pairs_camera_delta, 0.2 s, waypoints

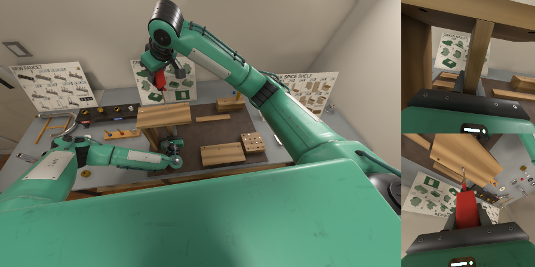R -169 -218 504, -42 19 89, -59 68 -43, 42. L -159 -35 737, -14 -86 49, 99 -12 8, 18. Base. Head -9 58. Camera 762, 0 -52 -85

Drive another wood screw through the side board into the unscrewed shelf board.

R: position x=+1 y=+0 z=+0 rotation rx=+0.6 ry=-0.1 rz=+0.0 grip=-10 | L: position x=+1 y=+0 z=+0 rotation rx=-0.1 ry=-0.3 rz=+0.2 grip=-18 | base forward=+0 left=+0 turn_left=+0.0
